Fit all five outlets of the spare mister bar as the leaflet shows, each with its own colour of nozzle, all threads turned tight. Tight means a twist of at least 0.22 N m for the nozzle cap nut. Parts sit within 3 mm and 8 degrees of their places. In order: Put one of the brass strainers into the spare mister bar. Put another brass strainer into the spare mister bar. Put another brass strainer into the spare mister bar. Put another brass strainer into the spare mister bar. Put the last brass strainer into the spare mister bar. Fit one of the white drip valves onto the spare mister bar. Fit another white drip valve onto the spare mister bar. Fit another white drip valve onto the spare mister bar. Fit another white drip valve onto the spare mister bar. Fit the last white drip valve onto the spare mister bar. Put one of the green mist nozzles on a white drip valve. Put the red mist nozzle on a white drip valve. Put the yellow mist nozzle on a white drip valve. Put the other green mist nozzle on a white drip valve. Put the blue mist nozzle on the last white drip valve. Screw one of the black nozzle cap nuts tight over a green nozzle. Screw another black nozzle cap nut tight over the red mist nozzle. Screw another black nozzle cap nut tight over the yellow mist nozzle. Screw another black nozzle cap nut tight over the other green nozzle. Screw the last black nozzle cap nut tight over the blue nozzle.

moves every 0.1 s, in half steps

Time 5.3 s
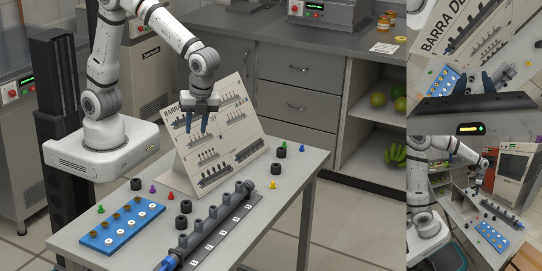C527 R492689631488599511598510514035e435593680

R409542459486562501500
R409542459487564500500
R409540459487564500500
R409540459488564498500
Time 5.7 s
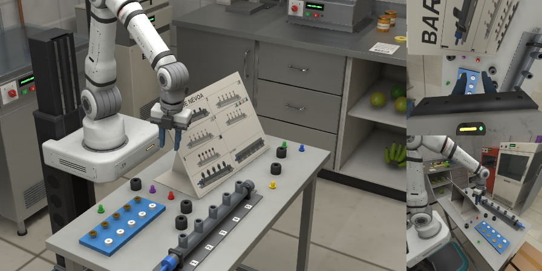C527 R472698622493599507594509468035e427592681

R412544459488564498500
R414550460491564498500
R421560464491564498500
R437576469491562498500
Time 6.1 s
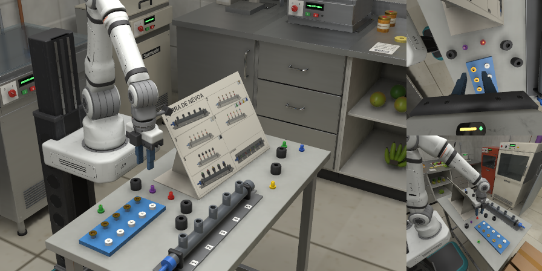C527 R455709615498600503569504428035e423592678

R452588476493556496500
R473588486494542498500
R488578493497528497500
R497556497498514499500
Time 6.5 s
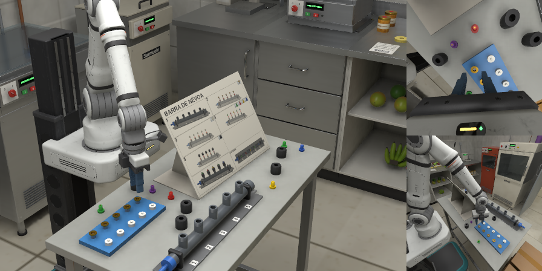C527 R450727612500600501547500412035e426595667

R498534499
R500516500
R502506501
hold
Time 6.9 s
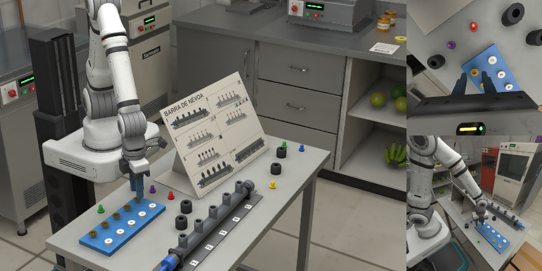C527 R450730612500600500547500412035e427596664

R500500500
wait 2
R500512500
R498522499
R498524499
